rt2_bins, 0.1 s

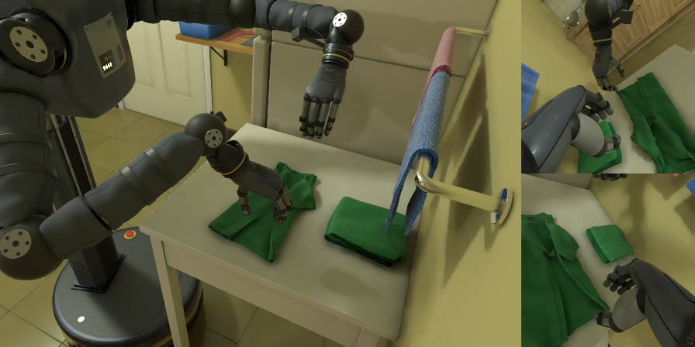R 516 -224 902, 0 1 -100, 98 22 0, 41, tips 15 19 124, 21 75 125, 4 75 126, -12 76 122, -28 77 109. L 600 -51 1013, -2 -4 -100, 30 95 -5, 35, tips 15 -22 124, 21 -72 126, 4 -72 125, -12 -73 122, -27 -75 110. Base. Camera 571 -769 1422, -9 79 -61, 99 14 4

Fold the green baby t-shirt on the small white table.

0 130 124 126 128 128 115 140 128 128 128 128 128 128 128 129 128 128 128 128 128 128 128 128 129 134 128 128 128 161 128 128 128 128 128 128 128 128 128 128 128 128 128 128 128 128 128 128
